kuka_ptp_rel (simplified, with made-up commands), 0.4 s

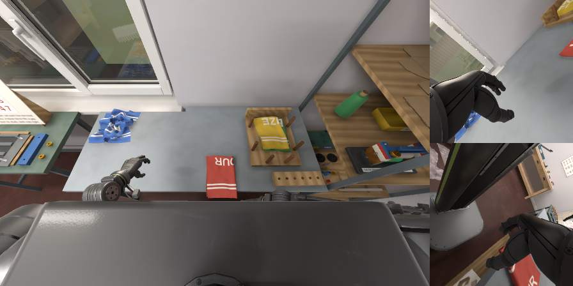R joints 6 61 -78 122 33 -33 -53, 162 -146 55, 27 -2 -96, -38 92 -12, 60, tips 13 3 105, 20 75 105, 6 76 105, -8 34 55, -18 33 50. L joints -43 16 19 130 37 -43 -17, 310 303 161, 21 -3 -98, -97 13 -21, 41, tips 12 -12 105, 20 -66 106, 5 -66 105, -8 -34 56, -18 -33 50. Torso joints 849. Base. Head 0 62. Camera 115 -1 760, 47 0 -88, 0 -100 0

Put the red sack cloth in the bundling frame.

R: PTP_REL {A1 -10.80, A2 -16.67, A3 1.32, A4 -9.84, A5 -35.69, A6 -15.20, A7 -14.49}
R: GRIP(60.1)
L: PTP_REL {A1 0.01, A2 0.01, A3 0.03, A4 0.06, A5 -0.01, A6 -0.07, A7 0.04}
L: GRIP(41.1)
